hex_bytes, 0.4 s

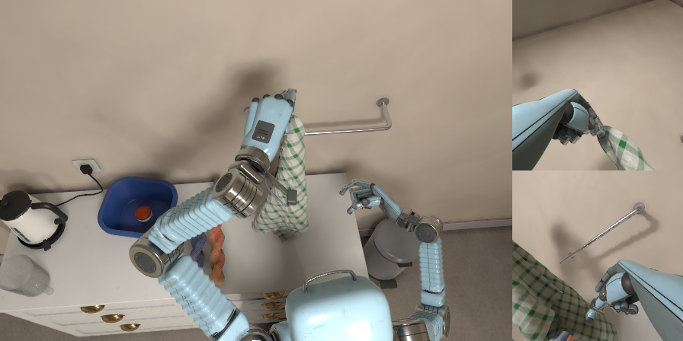R 269 1082 534, -93 28 -24, -25 0 97, 23, tips 16 56 128, 16 122 127, 6 69 82, -9 63 72, -20 60 63. L 57 629 527, 23 77 59, -27 64 -72, 0, tips 17 -79 126, 18 -94 128, 6 -71 80, -9 -65 57, -22 -62 51. Camera 2232, -2 86 52, 100 2 0

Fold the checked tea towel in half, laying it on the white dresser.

800800800800800800C97800800800800800800800800800800800800800800800800800800800800800FFF800800800800800800800800800800800800800800800
